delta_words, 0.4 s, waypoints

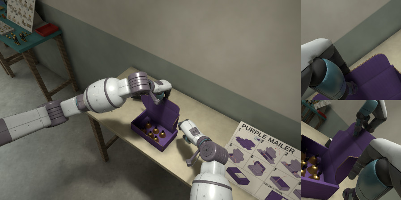R 190 871 557, -6 88 47, -39 -45 80, 11, tips 21 36 153, 23 81 155, 9 54 93. L 91 786 692, 11 99 11, -69 15 -71, 0, tips 22 -49 152, 25 -65 155, 9 -56 79. Base. Camera 1809, 2 75 66, 100 -3 0

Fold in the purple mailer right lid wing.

R right 1 down 2 away 1 tipaway 0 open 4t501497500i500503500m500500499 L down 8 tipleft 1 open 1t500499500i500501500m500500500 B500500500
